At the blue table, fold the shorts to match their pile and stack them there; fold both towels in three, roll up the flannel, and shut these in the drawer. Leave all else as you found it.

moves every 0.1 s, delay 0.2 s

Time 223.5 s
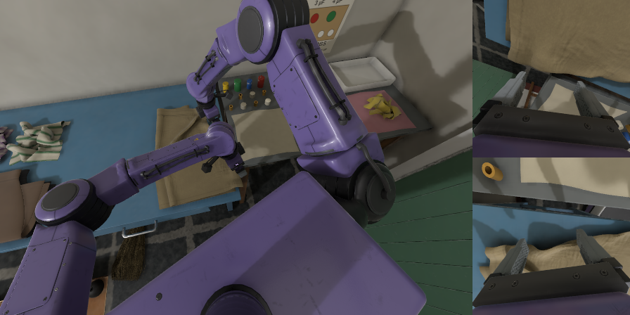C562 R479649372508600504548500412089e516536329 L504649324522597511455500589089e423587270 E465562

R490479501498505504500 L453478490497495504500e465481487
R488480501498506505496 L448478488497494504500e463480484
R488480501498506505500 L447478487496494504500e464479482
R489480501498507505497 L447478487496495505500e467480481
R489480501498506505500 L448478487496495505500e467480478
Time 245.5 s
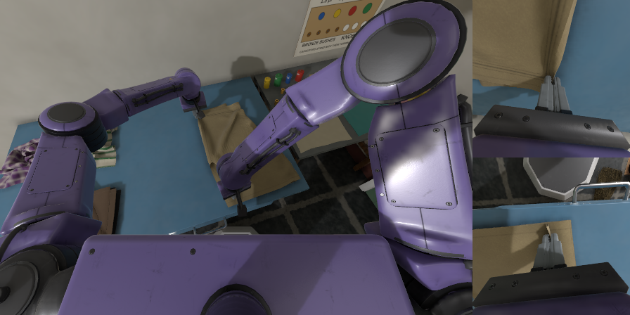C562 R500655294500600500409500458003e548530298 L458651387494598520404500472004e416574309 E500562

hold
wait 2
R497499499
R494499497
R491499496
R490499496e495502501
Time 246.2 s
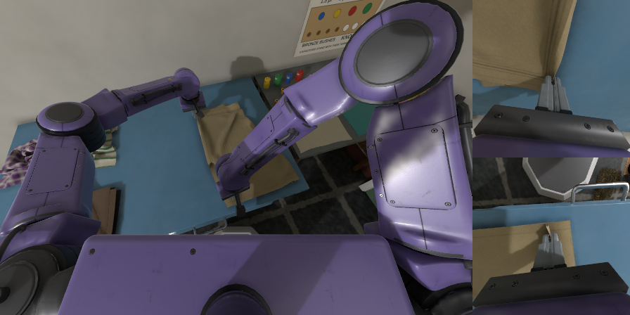C562 R500655294500600500409500458003e547530298 L458651386494598520404500472004e416574309 E500562

R490499496e495502501
R490499496e495502501
R491499496e494501500
R491499497e495501499
R493499497e497501500
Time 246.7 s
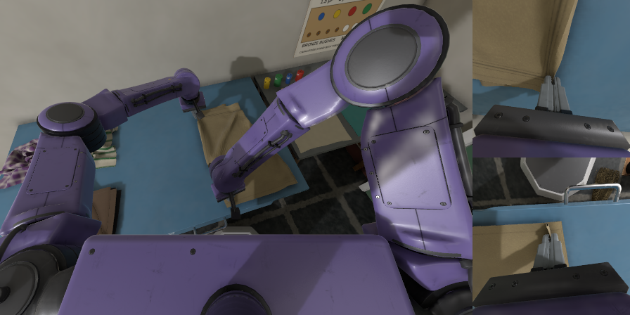C562 R496655293500600500409500458003e544532298 L458652386494598520404500472004e416574309 E500562

hold
R499499499
hold
hold
R498500499500500500507 L498500499500500500510
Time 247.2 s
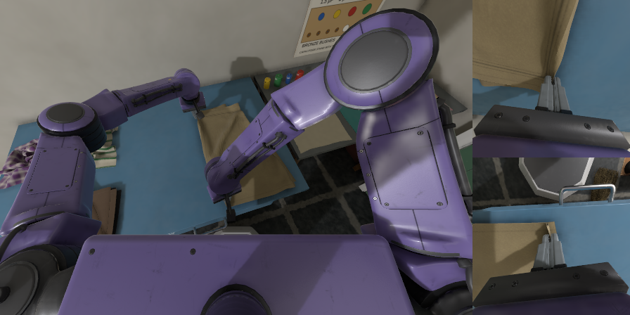C562 R493654292500600500409500458003e543532298 L458652386494598520404500472004e416574309 E500562

R496499499500500500517 L496499498500500500523
R495499498 L495499498
R495499498500500500510 L494499498500500500513
R495499498 L494500498
R495497499 L495498498
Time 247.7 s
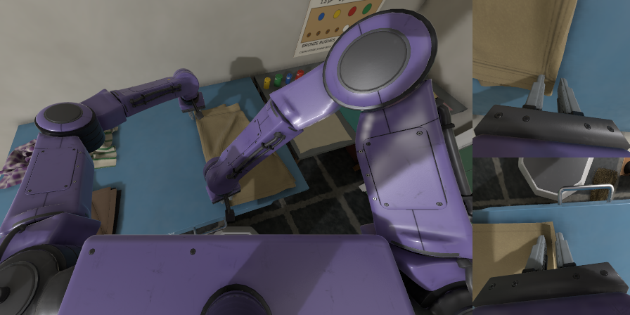C562 R492654291500600500409500458020e543532298 L457652386494598520404500472027e415574308 E500562

R499488501 L501489499
R503478504 L508478501
R506470505 L513468502e503487502
R509469507500500500503 L516467503500501500500e506489503
R515474512500501500500e531488499 L516475503500506502500
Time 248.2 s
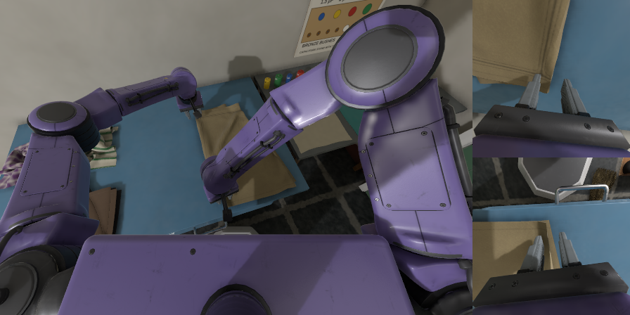C562 R491651291500600500409500458030e544531297 L456649385494598520404500472040e414572308 E500562

R521481519500502500504 L516485504500513503503
R526487523 L516493504500518505500
R528489526500502500500 L518495505499520505500
R528489525500502500500 L518496504499520505500
R528489525500503500506 L517496504499520505500
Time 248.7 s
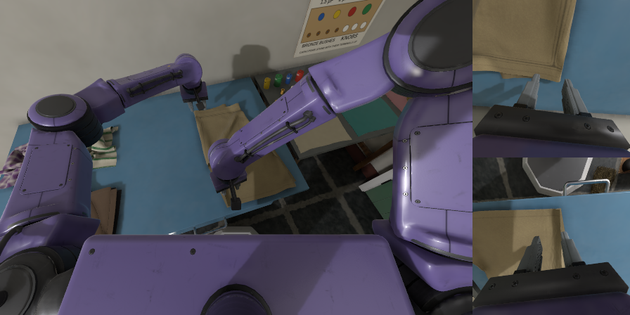C562 R498641297500600500408500460037e557525296 L463639387494598521401497484043e417569309 E500562

R527488525e534500498 L517496503500520505500
R527488525500502499500e534501497 L517495504500519505503
R527489525500502500500 L517495504500519505500
R528489525500503500506 L517495504499519505500
R528489525500503500500 L517495504499520505500
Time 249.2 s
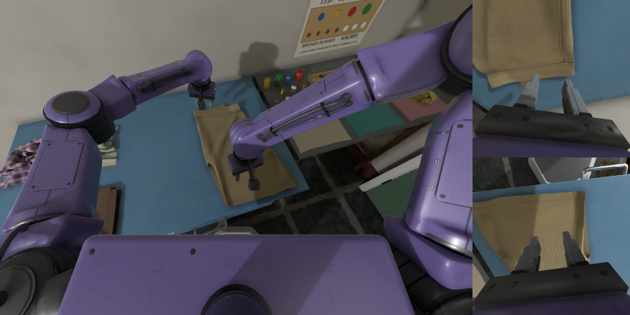C562 R510636308499600500407499463043e571525296 L470637389493597522401490513046e424569311 E500562

R528488525500503499503 L517495504499520504500
R527488525 L518496503499520504500
R528488525500502499500e525503493 L517496504500520504503e515504502
R527488525501502500500e525504493 L517496504500520505500e516505502
R528489525500503500506e524505493 L517496504500520505500
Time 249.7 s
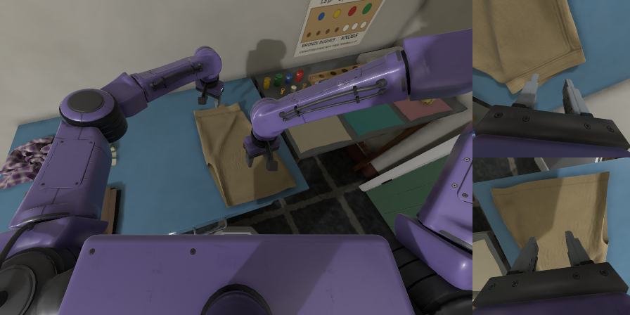C562 R522631318499600500406499466052e583525293 L477635390493597523410484541046e430569312 E500562

R528489525e521504493 L517495504500520505500
R528489525500503500500e518504494 L518495503499520505500
R527488525e517504494 L517495504499519505500
R526489523500502499500e515504494 L517496503499518505500
R518492517500501499500 L512498503500513503500
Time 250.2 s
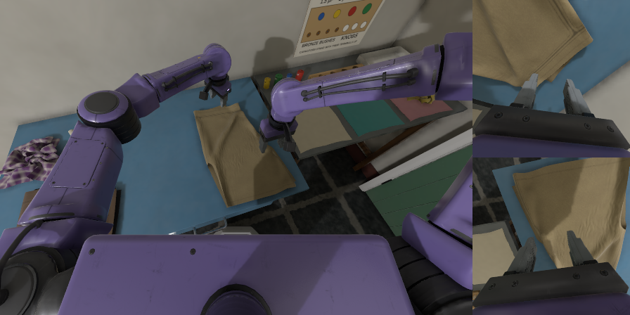C562 R533626329499600500405499469058e593527290 L485634392493597524428478566049e437571313 E500562

R510496509500501499503
L501499501
hold
hold
hold
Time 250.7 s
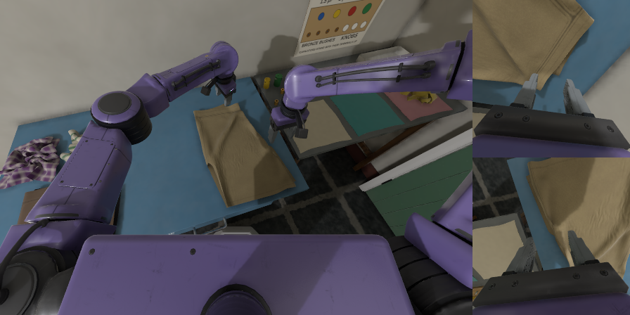C562 R540623336500600500404500471061e597528288 L489633393493597525441476577049e442571313 E500562

hold
L490507496497505500500
L480513493493510499500
L471519490490514499500
L470520490489514499500
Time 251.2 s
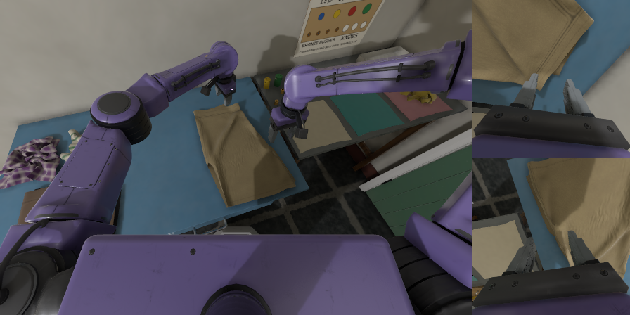C562 R541623336500600500404500472061e597528288 L489633393493597525442476578049e442571313 E500562

R499500500 L471521490488515499500
L471521490488515499500
L470520490489515499500
L472520490490513499500
L479517493493509499500e495514498
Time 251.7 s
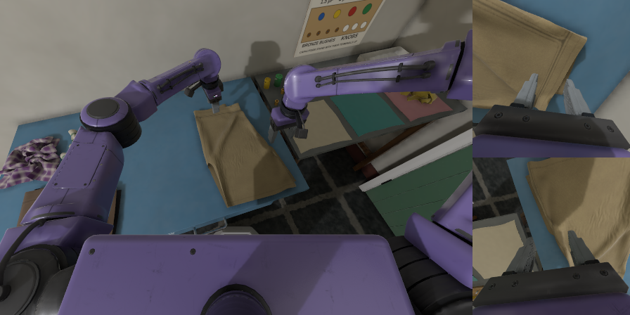C562 R540623336500600500404500472061e597528288 L477641389498599510460490591049e434575312 E500562

L490516496e501512499
L497514498
L500514500
L500513500
L500513500
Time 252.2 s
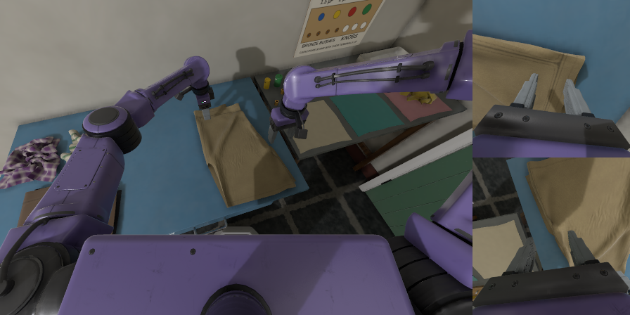C562 R540623336500600500404500472061e597528288 L469649386500600500471500596049e432581312 E500562

L500513500
L500512500
L496508499
L492504497500500500500
L489501496
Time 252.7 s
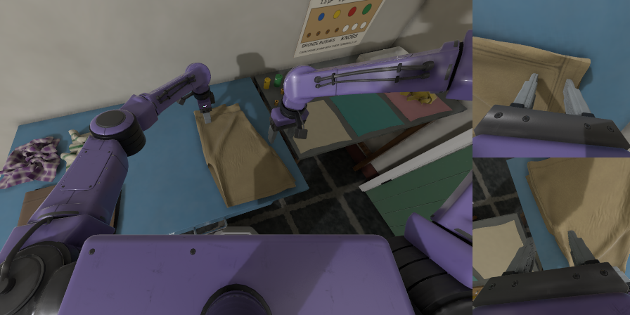C562 R540623336500600500404500472061e597528288 L469655386500600500471500596049e434583312 E500562

L487500496
L487500496
L487500496
L487500496
L487500496
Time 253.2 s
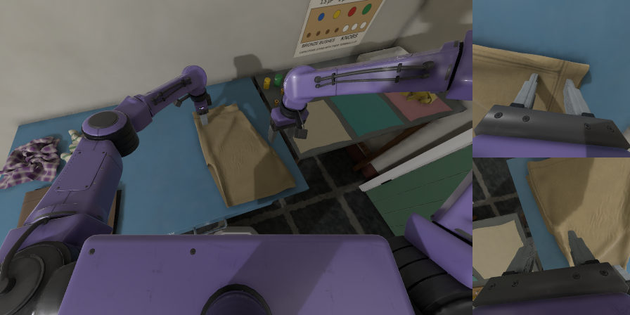C562 R540623336500600500404500472061e597528288 L465656385500600500471499596049e429583311 E500562

L487500496
L488500496e488502498
L488500496e487503496
L488500496
L487500496
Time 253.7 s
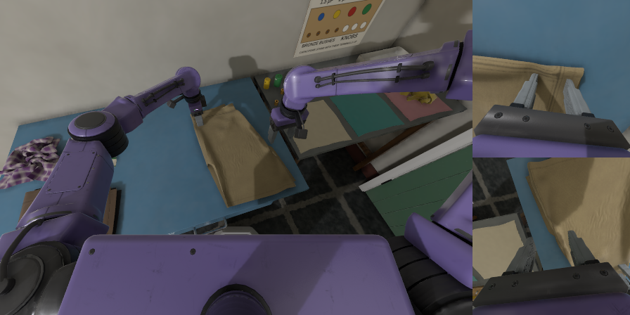C562 R540623336500600500404500472061e597528288 L459656383500600500471499596049e423582310 E500562

L487500496
L487500496
L488499496
L491493496
L494485496
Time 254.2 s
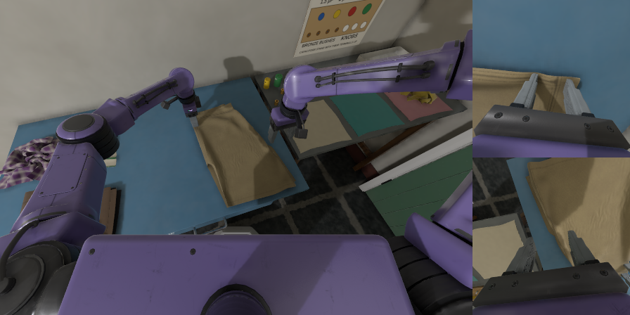C562 R540623336500600500404500472061e597528288 L454655382500600500471499596049e417582308 E500562

L497479496
L499476494500499500500
L506472490500493500500e489488497
L513468485500486500500
L520464481500480500500
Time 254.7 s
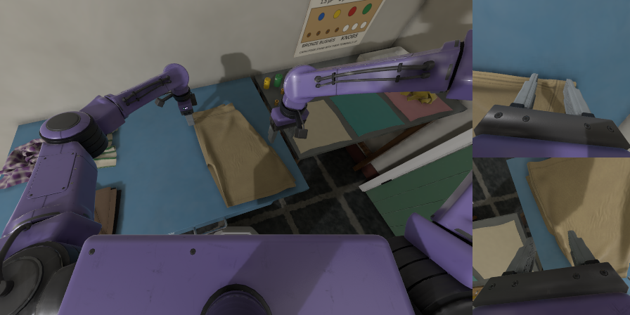C562 R540623336500600500404500472061e597528288 L452650380500600501471499596049e413579307 E500562

L521463480499478500500
L523463479499478500500
L522463480499478500500e497478498
L522464479499478500500e498478498
L520466480499479500500e499480498
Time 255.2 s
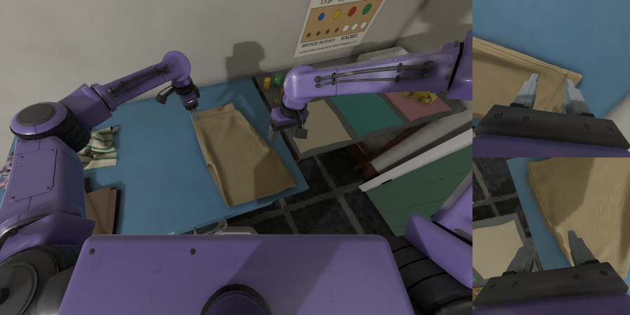C562 R540623336500600500404500472061e597528288 L459635373500600501448499585049e409570306 E500562

L515475486500485500500
hold
hold
hold
hold
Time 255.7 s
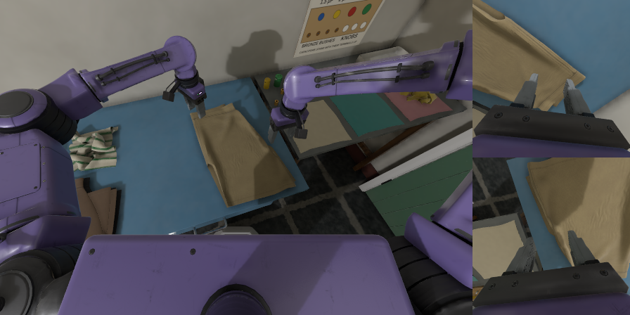C562 R540623336500600500404500472061e597528289 L466623366499600501427499569049e408563305 E500562

R498503502501493501500 L502504495499502501503
R496506504502487502500 L505506490498505501500
R495509506502481503500 L507510486498507502500
R495510507502480504500 L507510486498507502500
R494510506502480504500 L507510486498506503500
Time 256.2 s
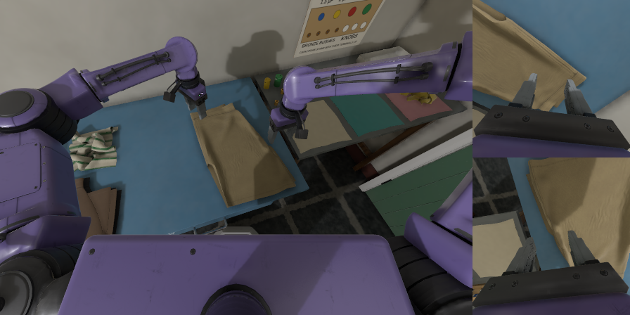C562 R540624336499600500406499466061e598529289 L467624364499600500429499570052e408563305 E500562

R494510506502480503500e507517507 L507509486498506503500
R494510505502480503500 L507509485498507503503
R494510506502480503500 L507510486498507502500
R494510506502480503500 L507510486498507502500
R494510506502480503500 L507510486498507502500
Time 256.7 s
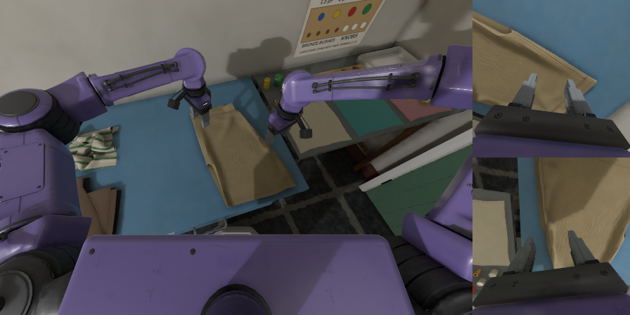C562 R537628339494600502420496440061e600536292 L470628358495600497436499577054e409563306 E500562

R494510506502480503500 L507510486498507503500
R494510506502480503500 L507510485498507503500e502506501
R494509506502480503500 L507510486498506503503
R494510505502480503500 L507510486498506502500
R494509505501480503500 L507510486498507503500
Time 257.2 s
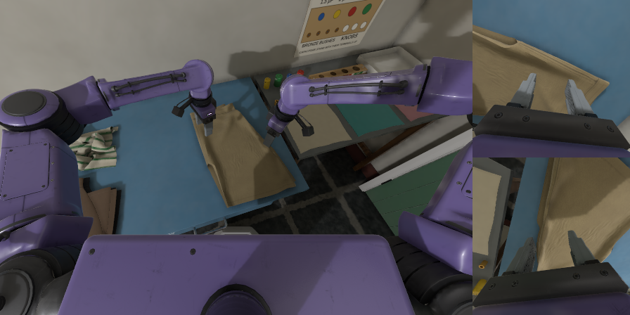C562 R535632341489599502442495419061e601541294 L473632352490599495445499583055e411564306 E500562

R494509506502480503500 L507510486498507503500
R495510505502480503500e503518506 L507510485499507503500
R495510505502480504500 L507510486499507502500
R495510505502480504500 L507510486498507502500
R494510506502480503500 L507510486498507502503
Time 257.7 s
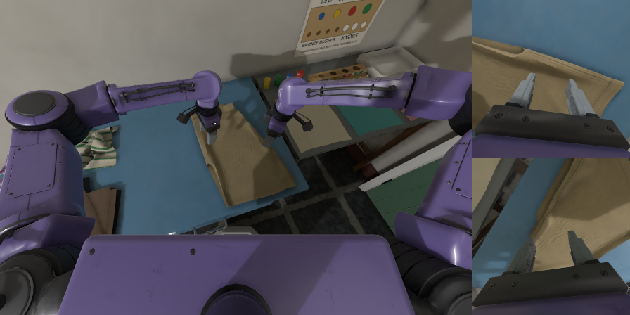C562 R532636344484599501469496405061e602547297 L476636346486599494453499588058e413566307 E500562

R494510506502480503500 L507509486498506503500e507506503
R494510505502480503500 L506510486498506503500
R494509505502480503500 L507510486498507503500
R495509505502480503500 L507510486498507502500
R494509505502480503500 L507509486498507502500
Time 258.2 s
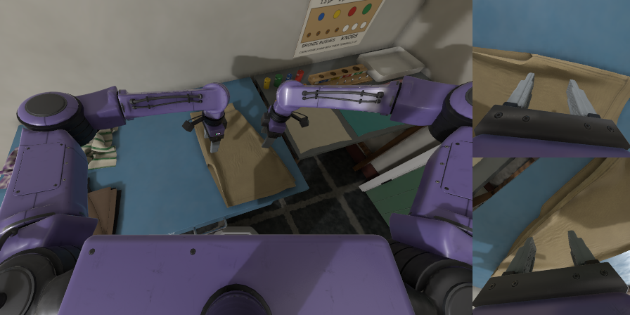C562 R530641346480598497499497400061e602555299 L478641340482598493462499592061e415568308 E500562

R495510505501481503500 L506509487498506502500
R496511503501486502500 L504511490499505502500
R498513502 L502513495
R500514500e499510502 L501514498
R500514500e500509501 L501514499
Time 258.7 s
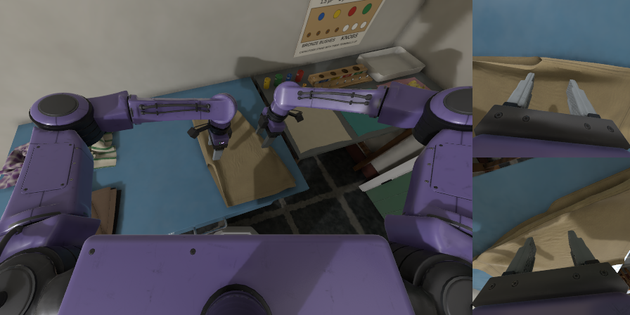C562 R528645348477597493527500404061e600560301 L481645335478597492471501596061e418569309 E500562

R500514500e500510501 L500514500
R500514500 L500514500
R500514500 L500514500e502513500
R500513500 L500513500e502512500
R500509500 L500509500e499508499
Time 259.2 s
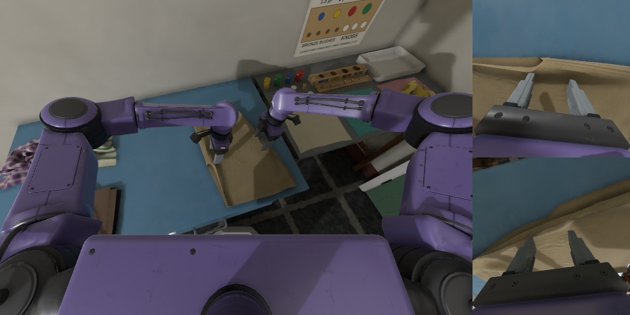C562 R528651348477597493529500404061e599564302 L481651334477597493472501596061e419572310 E500562

hold
hold
hold
hold
R499501500 L500502500
R499503500 L499503500
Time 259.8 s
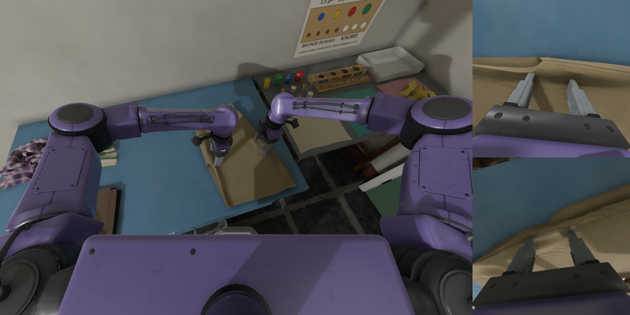C562 R528655348477597493529500404061e599566303 L481655334477597493472501596061e419576310 E500562

R499504500 L499505499
R499504500 L499505499
R499503499 L499505499
R499503499 L498505499
hold
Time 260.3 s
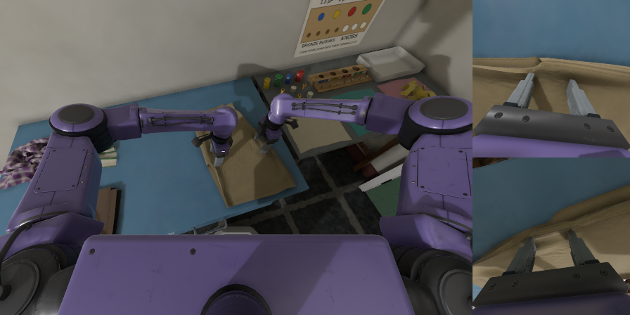C562 R527656349477597493529500404061e598566303 L481656334477597493472500596061e419576310 E500562

R499503500500500500490 L498504499499500500490
R499503500500500500490 L499503500499500500490
hold
R500503500500500501504 L499504500499500500503
R500503500500500501494 L499504500499500501493
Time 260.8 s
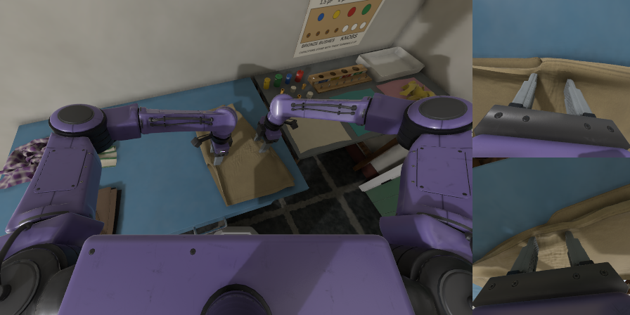C562 R527656349477597494529501404051e598567304 L481656335478597493472500596051e419576310 E500562

R500503500500500500490 L499504500500500501490
L499503500
L499503500499500500503
R499503501499500500490 L499504500499500500492
R499503501499500501490
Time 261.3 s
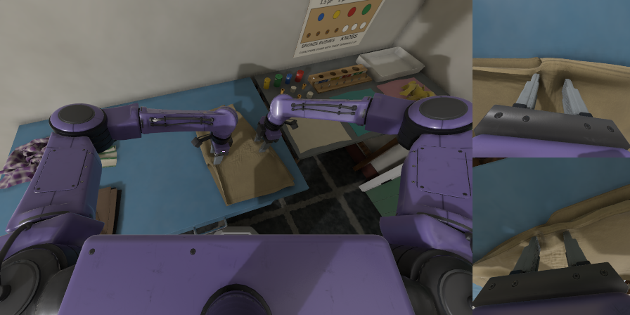C562 R527656349477597494529501404045e598566304 L481656335477597494472500596044e419576310 E500562

R500503501500500501503
L499503500
hold
R500504500
R500504500500500500490 L499504500499500500492
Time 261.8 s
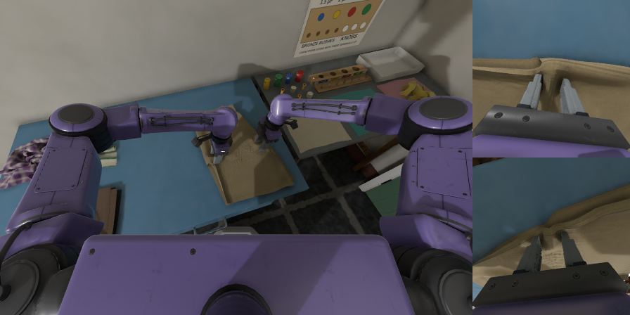C562 R527656349476597494529501404038e598567304 L481656335477597493472500596037e419576310 E500562

R500504500500500500490
hold
hold
R500503501499500500490 L499503500500500500490
R500504501499500500490 L499504500500500500490
